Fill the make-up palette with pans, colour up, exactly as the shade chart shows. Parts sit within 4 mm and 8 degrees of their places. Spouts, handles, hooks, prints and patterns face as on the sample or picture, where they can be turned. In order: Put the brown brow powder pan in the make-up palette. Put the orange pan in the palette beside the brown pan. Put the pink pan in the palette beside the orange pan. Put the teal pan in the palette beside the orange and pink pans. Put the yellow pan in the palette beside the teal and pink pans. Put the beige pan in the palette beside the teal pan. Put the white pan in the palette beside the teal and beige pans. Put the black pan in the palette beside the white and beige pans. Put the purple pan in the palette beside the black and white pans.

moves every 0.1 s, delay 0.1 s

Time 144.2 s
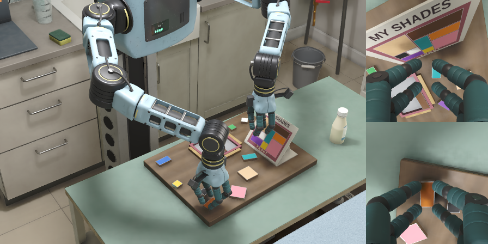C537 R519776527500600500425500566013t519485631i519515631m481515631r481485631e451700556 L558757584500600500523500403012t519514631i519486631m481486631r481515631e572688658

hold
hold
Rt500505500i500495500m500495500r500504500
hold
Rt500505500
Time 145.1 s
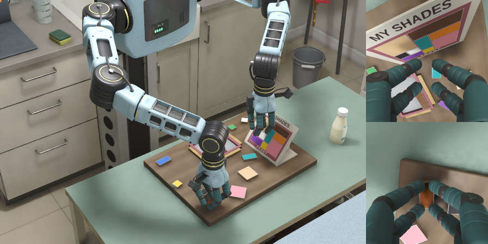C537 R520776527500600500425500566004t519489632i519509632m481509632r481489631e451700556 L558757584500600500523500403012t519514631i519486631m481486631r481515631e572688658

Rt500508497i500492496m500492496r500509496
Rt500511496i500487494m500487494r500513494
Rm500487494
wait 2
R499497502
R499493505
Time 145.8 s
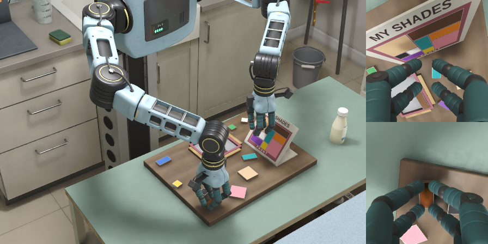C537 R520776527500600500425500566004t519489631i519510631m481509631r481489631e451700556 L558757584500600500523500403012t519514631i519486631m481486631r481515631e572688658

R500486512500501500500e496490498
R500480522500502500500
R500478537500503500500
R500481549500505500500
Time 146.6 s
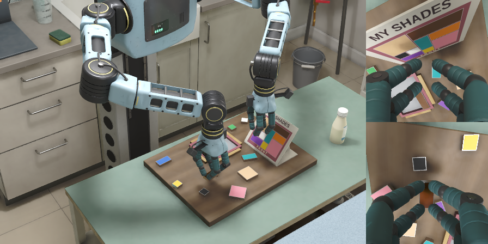C537 R520767553501600498431502573004t519490631i519510631m481509631r481489631e445695554 L558757584500600500523500403012t519514631i519486631m481486631r481515631e572688658

R500502569501507500500
R500505565501507501500
R500507556501506501500
R501508546501505500500
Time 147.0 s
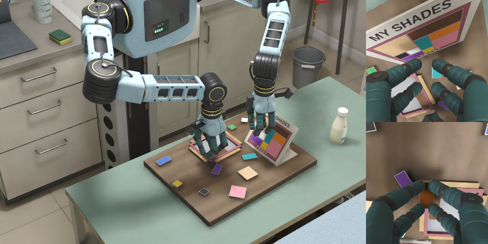C537 R521768575500600499437501578004t519490631i519510631m481509631r481489631e449696555 L558757584500600500523500403012t519514631i519486631m481486631r481515631e572688658

R501509531
R500509519
hold
hold
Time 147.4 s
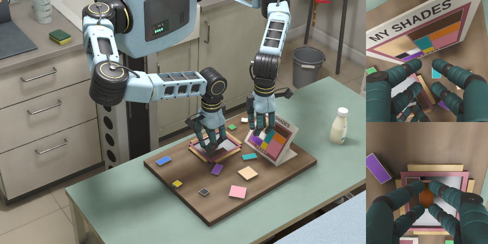C537 R521771583500600499439501580004t519490631i519510631m481509631r481489631e452698556 L558757584500600500523500403012t519514631i519486631m481486631r481515631e572688658

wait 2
R499500501
R499501500
R499504500
R499506500
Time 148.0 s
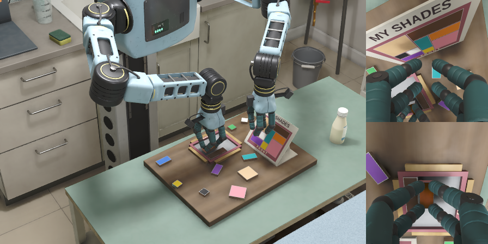C537 R521772583500600499439501580004t519490631i519510631m481509631r481489631e452699556 L558757584500600500523500403012t519514631i519486631m481486631r481515631e572688658

R499507501
R499507501
R499505500
R499503498
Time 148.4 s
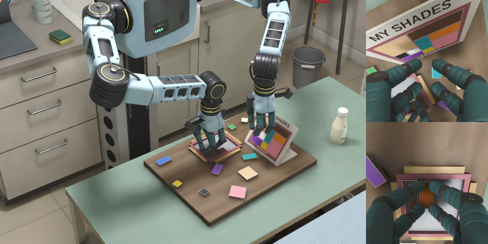C537 R521774583500600499439501579004t519490631i519510631m481509631r481489631e452700556 L559757584500600500523500403012t519514631i519486631m481486631r481515631e572688658

R500501498
hold
R500500500
hold
hold
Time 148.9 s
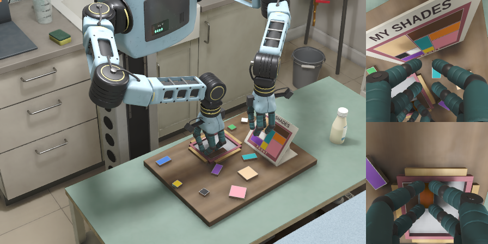C537 R521775582500600499439501580004t519490631i519510632m481510631r481489631e451700556 L559757584500600500523500403012t519514631i519486631m481486631r481515631e572688658

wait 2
R500499500t500504498i500493496m500493496r500506497 L500499501499499500500
R500496500t500493499i500506499m500506499r500494499e503495500
R501492498500499500500t500485500i500515500m500515500r500486500
R503485493500497500500t500484500i500517500m500517500r500484500
R506480486500494500500t500490500i500512500m500512500r500489500
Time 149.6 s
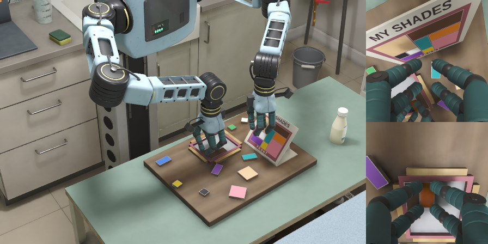C537 R521773582500600499439501579021t519480631i519518631m481517631r481482631e452698556 L559757584500600500524500403012t519514631i519486631m481486631r481515631e573688659

R511479474500488500500i500505500r500495500
R516482464500483500500
R520487455500479501500
R522492451500478500500 L499501501
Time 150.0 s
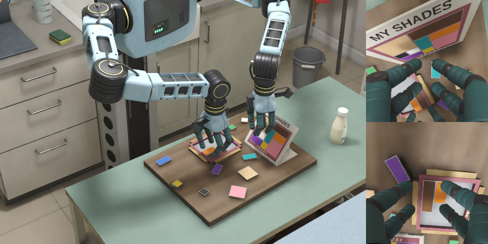C537 R525767572500600500428500570036t519474631i519526631m481526631r481475631e452695556 L559757584500600500524499403012t519514631i519486631m481486631r481515631e573688659

R522496449500477500500 L498503499
R522499449500477500500 L495507497
R522501450499477500500 L491513492
R521504452499478499500 L487519488
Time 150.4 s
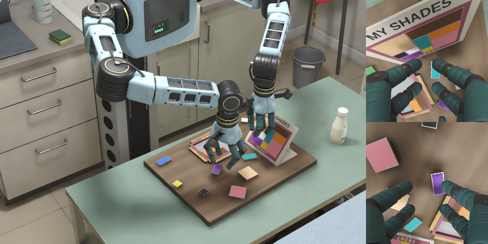C537 R532766555499600501412499548036t519474631i519526631m481526631r481475631e459695557 L558759583500600500524500403012t519514631i519486631m481486631r481515631e571690657

R518507459499481499500 L484524485
R514509466499484499500 L484525484500500501500
R510510477 L488521488
R506509487499494500500 L492515493
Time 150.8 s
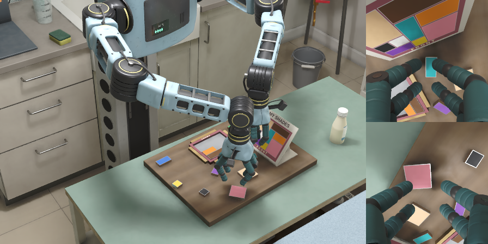C537 R538768541499600501404499528036t519474631i519526631m481526631r481475631e466698560 L553767578500600500524500403012t519514631i519486631m481486631r481515631e564695651

R503506495499498500500 L496509498
hold
hold
hold
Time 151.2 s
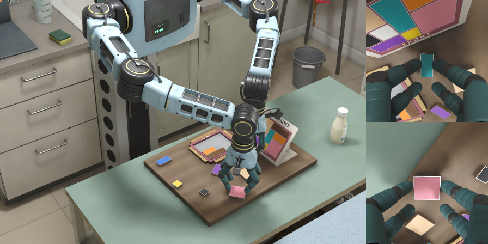C537 R539770538499600501403499525036t519474631i519526631m481526631r481475631e468699562 L551770577499600500524500403012t519514631i519486631m481486631r481515631e563696650

R499504501499500499500
R499508501
R499512501499501499500
R499513501
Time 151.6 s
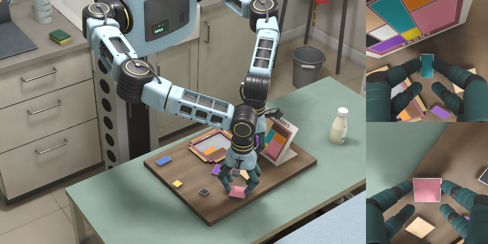C537 R539773538500600500403500525036t519474631i519526631m481526631r481475631e468700562 L551770577499600500524500403012t519514631i519486631m481486631r481515631e563696651

R499512501
R499509501
hold
hold
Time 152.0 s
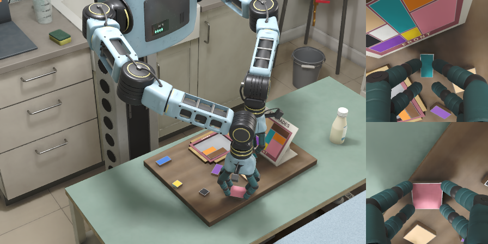C537 R539776538500600500403500526036t519474631i519526631m481526631r481475631e468701562 L551770577499600500524500403012t519514631i519486631m481486631r481515631e563696651

R500500502
hold
Rm500500501
hold
Rt500504500r500504500
hold
Rt500504501
Rt500504501r500504501
Rt500501500i500498500m500497499r500501500
R499501501t500505498i500491498m500490497r500506498
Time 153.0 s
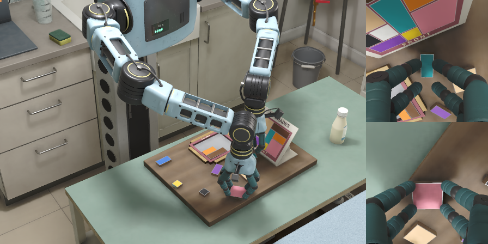C537 R539776538501600500403501526032t519478632i519526631m481526632r481478631e469701562 L551770577499600500524500403012t519514631i519486631m481486631r481515631e563696650

Rt500507498i500487497m500486497r500511497
Rt500508498i500487497m500487497r500511497
Rt500507498i500488497m500488497r500512497
Rt500508497r500512496
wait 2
R499499501
R498495502
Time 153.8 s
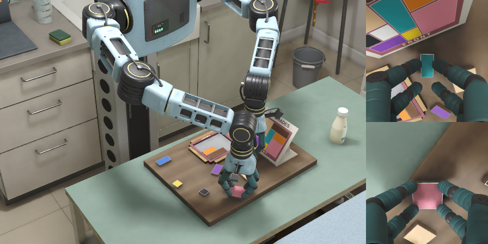C537 R539776538500600500403500526025t519480631i519522631m481522631r481480631e469701562 L551770577499600500524500403012t519514631i519486631m481486631r481515631e563696650

R493489505
R487482511
R478479520
R469481530
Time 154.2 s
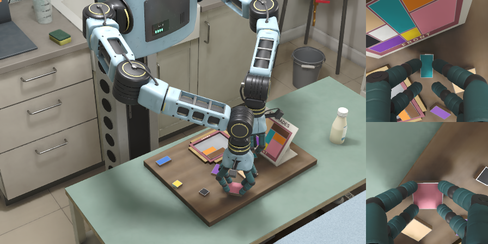C537 R536772541501600499403501526025t519480630i519522631m481522631r481480630e463699559 L551770577499600500524500403012t519514631i519486631m481486631r481515631e563696651

R465484538500504500500
R464489543500511501500
R468492546501518501500e470491493
R472496548501522501500
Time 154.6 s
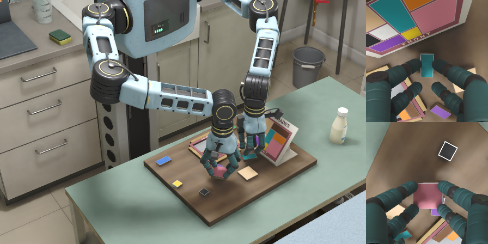C537 R525767554501600498406501535025t519480630i519522631m481522631r481480630e449695555 L551770577499600500524500403012t519514631i519486631m481486631r481515631e563696651

R476498550501524500500
R479500552501525500500
R483502553501525500500
R488504554501525501500
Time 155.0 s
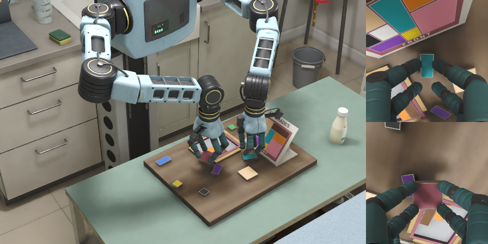C537 R517767571501600499420502560025t519480630i519522631m481522631r481480630e444695554 L551770577499600500524500403012t519514631i519486631m481486631r481515631e563697651

R492505551501523501500
R496507546501520501500
R499509537501515500500
R500509525501509500500
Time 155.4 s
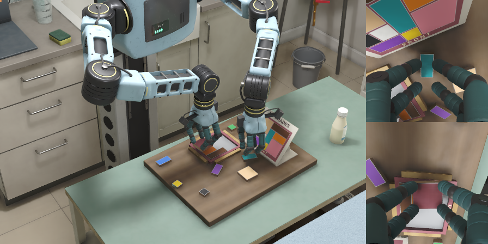C537 R516770586500600499437501577025t519480630i519522631m481522631r481480630e448697555 L551770577499600500524500403012t519514631i519486631m481486631r481515631e563697650

R500507514
R500504507
hold
hold
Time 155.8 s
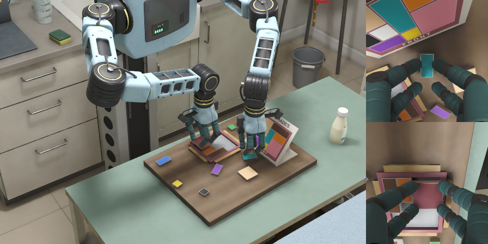C537 R516772590500600500440501580025t519480630i519522631m481522631r481480630e450699556 L551770577499600500524500403012t519514631i519486631m481486631r481515631e563697651

hold
R501499500500501500500 L500503502
R501499498 L500508502499500499500
R501500499 L500512502
R500502499 L500514502
R500504501 L500512501
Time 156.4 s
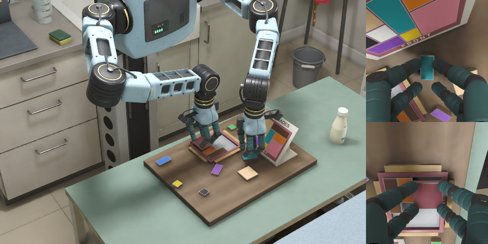C537 R516772589500600500440500580025t519480630i519522631m481522631r481480630e450699556 L551773577500600499524499403012t519514631i519486631m481486631r481515631e563698651

R500505501 L500509501
R500506501 L500505501
R499506501
R498504500
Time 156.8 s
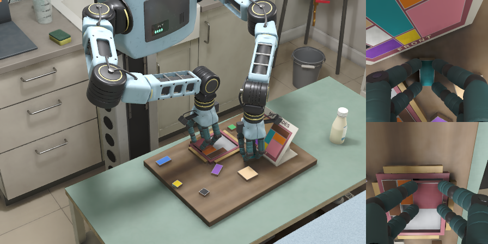C537 R516774589500600500440500580025t519480630i519522631m481522631r481480630e450700556 L552776577500600499524499403012t519514631i519486631m481486631r481515631e562700650

R498502500
hold
R499500500
hold
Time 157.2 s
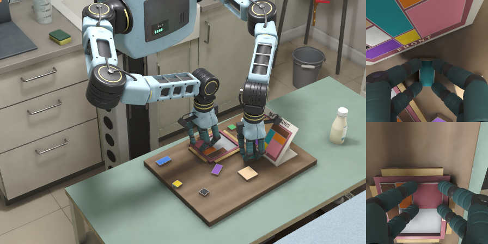C537 R516775589500600500440500580025t519480630i519522631m481522631r481481630e450700556 L552776577500600499524499403012t519514631i519486631m481486631r481514631e562700650

hold
L499500501
Lt500501501
L499501501
L499501501i500500501m500500501
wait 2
Rt500507498 Lt500499500i500506500r500495500
Rt500504499i500492498m500492498r500507498
R499497500t500498500i500499499m500499499r500499500 Li500506500r500495500
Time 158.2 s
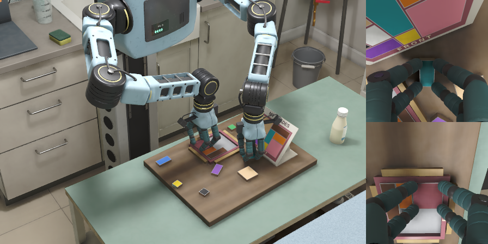C537 R516775589500600500440500580025t519480630i519522631m481522631r481480630e449700556 L551776577500600499524499403012t519515632i519487632m481486632r481513631e562700650

R499494500t500494500i500503500m500503500r500494500 Lt500499499i500507499m500500499r500494500
R499490499t500494501i500504501m500504501r500493501 Li500507499r500495500
R498487497m500504501 Lt500496499i500505498m500505499r500497499
R496485491i500503500r500498500 Lt500494498i500508496m500510497r500493496
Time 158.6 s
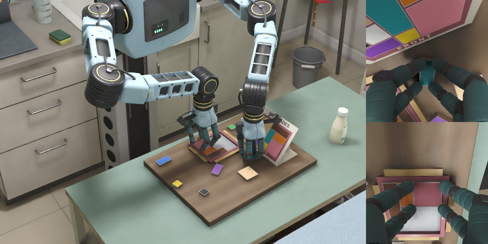C537 R515772588501600500440501580034t518475631i519525631m481525631r481475631e449699555 L551776577500600499524499403006t519513631i519491632m481486631r481510632e562700650

R494483485501499499500i500501500 Lt500491497i500513493m500513495r500488494
R490484477501497498500 Li500514493m500512495r500487494
R487486470502496498500
R485489464502496498500e468490498
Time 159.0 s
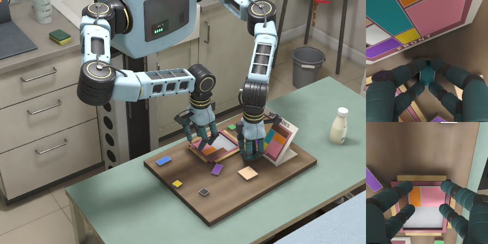C537 R512767581502600501438501579035t518474631i519526631m481525631r481475631e441696554 L551776577500600499524499403005t519512631i519491631m481489630r481510631e562700650

R483492460502496498500 L499501501
R482496458501495498500 L499498502
R482498458501495498500 L498494502
R483500459501495498500 L496487503500504500500
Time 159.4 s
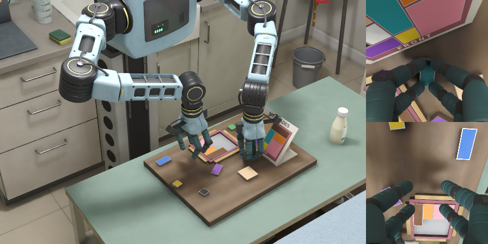C537 R507765567505600504434500575035t518474631i519526631m481525631r481475631e430694555 L551776577500600499524499403005t519512631i519491631m481489630r481510631e562699650

R484502462502496498500 L494482505500509500500
R485504467501496499500 L490482507500515500500
R487506472501497499500 L488484508500519500500
R490507478501498499500 L485488509501521500500
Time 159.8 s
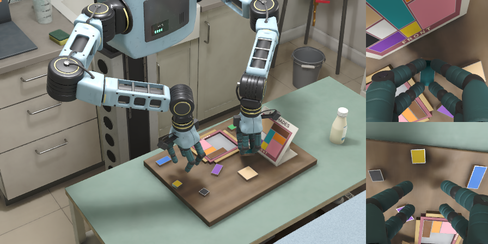C537 R501766555506600506431500572035t518474631i519526631m481525631r481475631e423694556 L548770578500600499510499401005t519512631i519491631m481489630r481510631e564696651

R493508484500498499500 L484490510501522500500
R496507490 L483493511500523500500
R498505496 L483494511500523500500
R499503499500500500500 L482496511500523500500
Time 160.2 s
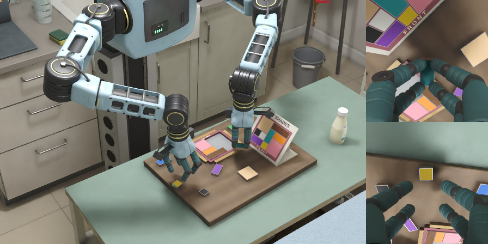C537 R499769550507600507429500571035t518474631i519526631m481525631r481475631e422695556 L543767581501600499484499401005t519512631i519491631m481489630r481510631e566694653

L482497511500522500500
L481499511500522500500
L482499511500522500500
L482500511500523500500
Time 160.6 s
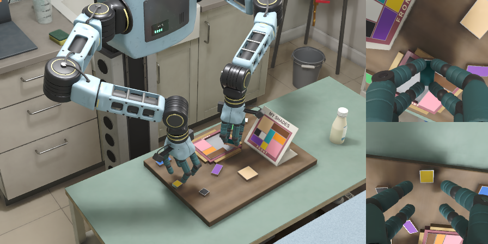C537 R499770550507599507429500571035t518474631i519526631m481525631r481475631e422695556 L536767584501600499459500409005t519512631i519491631m481489630r481510631e567693653

L482501510500523500500
L482503510501523500500
L482504510501522501500
L483506510501522501500
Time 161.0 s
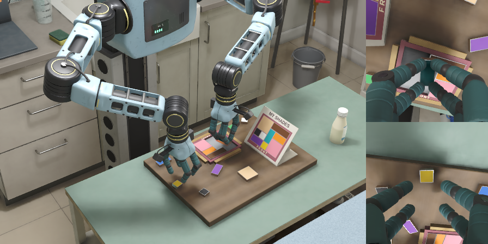C537 R499770550507599507429500571035t518474631i519526631m481525631r481475631e422695556 L530768588501600500436500423005t519512631i519491631m481489630r481510631e566693653

L484507510500521501500
L488508508500517500500
L492508505500511500500
L496506503
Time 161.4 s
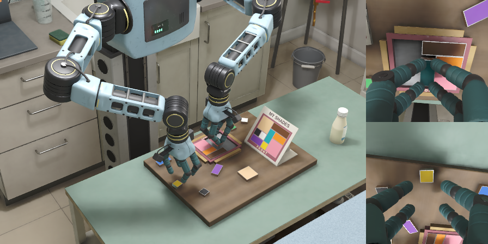C537 R499770550507599507429500571035t518474631i519526631m481525631r481475631e422695556 L526771590500600500421500439005t519512631i519491631m481489630r481510631e566694652

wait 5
L501499501
hold
hold
hold
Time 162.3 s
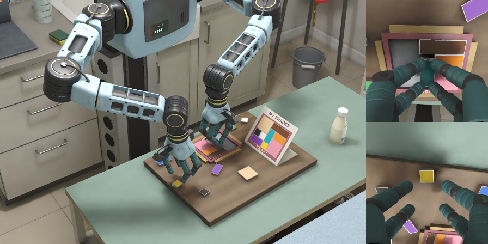C537 R499770550507599507429500571035t518474631i519526631m481525631r481475631e422695556 L526771590500600500420500440005t519512631i519491631m481489630r481510631e566695652

R500501501t500507500i500494500m500494500r500505501 L501500502499499500500
R500503501t500503499i500497499m500497499r500501500 L501501503499498500500
R500507502t500505498i500492498m500492498r500507498 L501503503
R500509502t500505500i500495500m500495500r500505500 L501505502
R500511501t500504501 L501507501
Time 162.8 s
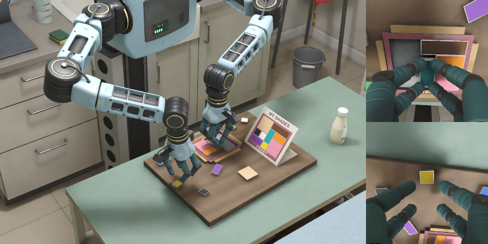C537 R499771550507599507429500571025t518479630i519520630m481520630r481479630e422696556 L526772590500600499421500438005t519512631i519491631m481489630r481510631e566695653

R500512501t500503501i500497501m500497501r500503501 L500507501
R500510501t500504500i500496500m500496500r500504500 L499505499
R500507501t500503499i500497499m500497499r500503499 L499503498
R500503501t500506498i500492497m500492497r500508497
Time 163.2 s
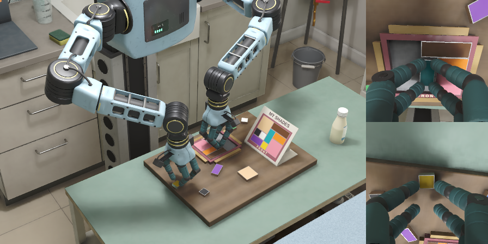C537 R499775550507599507429500571016t518484631i519516631m481516631r481483631e423697556 L526774590500600500421500438005t519512631i519491631m481489630r481510631e565697652

Rt500501500i500498500m500498500r500502500 L500500499
R500500501500499500500t500503499i500495498m500494498r500505498
Rt500505498i500492497m500492497r500508497
Rr500508497
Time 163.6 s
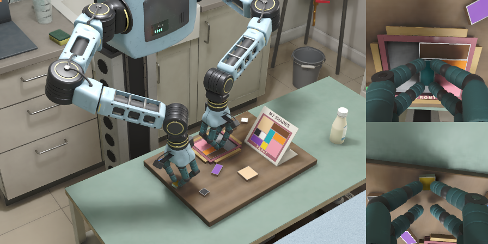C537 R499776550507600507429500570007t518488630i519511629m481511629r481488629e423697556 L526775590500600500421500438000t519507629i519491631m481490630r481510631e565697652

Rt500503499i500495499m500496499r500504499
Rt500504499i500493498m500496499r500504499 Lt500500499i500512495m500510496r500488495
Rt500505499i500492497 L500500500t500504501i500505497m500504498r500494497
Rt500505498m500496498r500504498 L500499500t500508502i500497499m500498500r500501499
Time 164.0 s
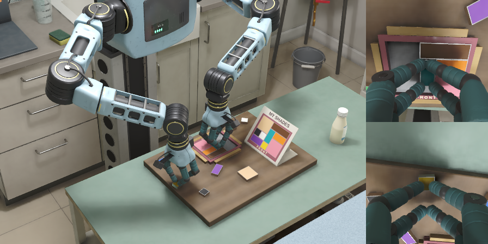C537 R499776550507599507429500570005t518489630i519510629m481506628r481493628e423697556 L526775590500600500421500438000t519506628i519491631m481490630r481510631e565697652

R500500501500501500500 L500497500t500508503i500494500m500496501r500504500
L501492501i500494500m500496501r500505500
L503488504i500494501
L505485509500497500500i500497500r500502500
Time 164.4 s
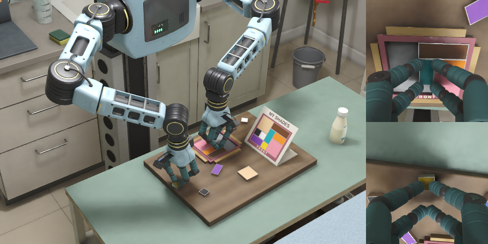C537 R499776550507599507429500571005t518489629i519510629m481506628r481493628e423697556 L526773589500600499421500438012t519514631i519486631m481486631r481514631e566696652

L507483514501492500500i500499500
L511483519502487501500i500501500
L513485523502485502500
L516489527502484502500
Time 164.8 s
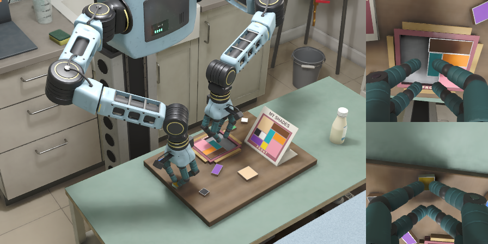C537 R499776550507599507429500571005t518489629i519510629m481506628r481493628e423697556 L529768594500600500428500431013t519514631i519485631m481486631r481515631e571692657

L517492529502483502500
R500498502 L517495529502483502500
R501494502 L517497529502483502500
R503488507 L517499529502484502500
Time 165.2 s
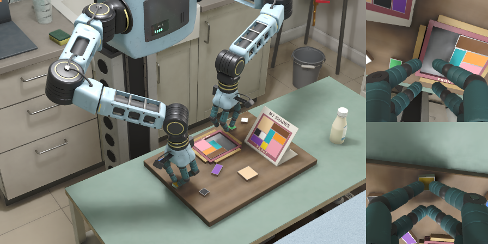C537 R499776550507599507429500571005t518489629i519510629m481506628r481493628e423697556 L535765603497600501443499418013t519514631i519486631m481486631r481515631e578691665

R506481514 L517499529501483502500
R512479525499501500500e507493498 L517500529501483502500
R518480538499503500500e514494497 L517502529501483502500
R524484549500504500500e525496496 L517504529501484502500
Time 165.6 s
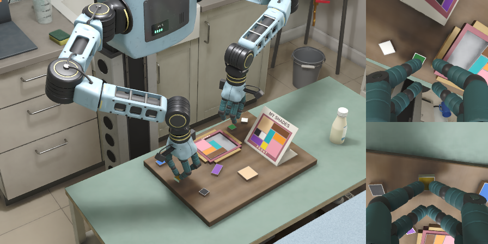C537 R502770555507600507430500571005t518489629i519510629m481506628r481493628e425695556 L540765612494600502460499408013t519514631i519486631m481486631r481515631e584690675

R528489556500505500500e532500496 L517505528501485502500
R530493560501505500500e539503497 L515507525501486502500
R530497562501506500500e542503498 L512508520501488502500
R529500561501505500500 L508508514501492502500
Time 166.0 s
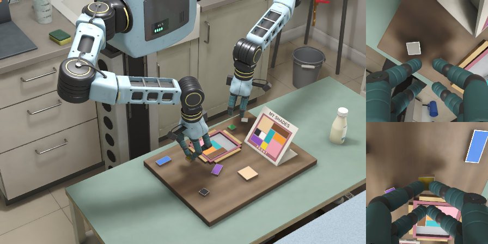C537 R512766573507600506434500575005t518489629i519510629m481506628r481493628e437695554 L546767621491600501477499403013t519514631i519486631m481486631r481515631e588691685

R528503558500505500500 L505507509
R525505552500504500500 L502505505500498500500
R521507544500504499500
R515508533501503499500
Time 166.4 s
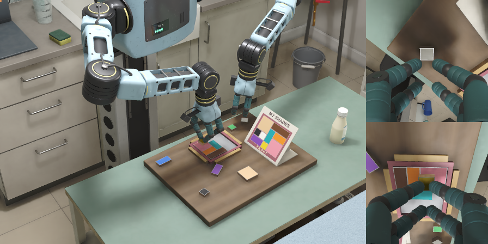C537 R521768592507600505438500579005t518489629i519510629m481506628r481493628e452698556 L548770624490600501482499402013t519514631i519486631m481486631r481515631e589692687

R509509521
R505507511
hold
hold
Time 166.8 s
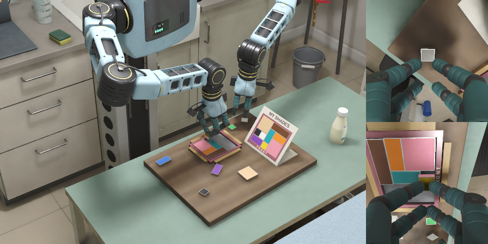C537 R525770599508600506440500580005t518489629i519510629m481506628r481493628e457700557 L548770624490600501483499402013t519514631i519486631m481486631r481515631e589692687

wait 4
R499500500 L499500500
hold
hold
R498499500 L499499500
R497500500
